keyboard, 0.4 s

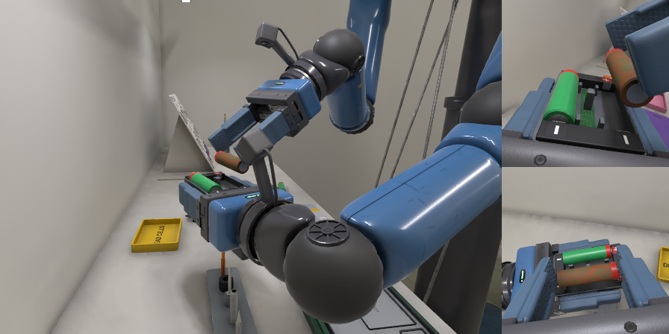R -22 68 393, -69 58 -43, -53 -1 85, 64. L -52 133 400, -53 0 85, 85 0 53, 63. Base. Camera 277, 1 24 97, 100 -3 0

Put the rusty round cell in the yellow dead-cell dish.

R> a2 r4 w3 x11 L> x11
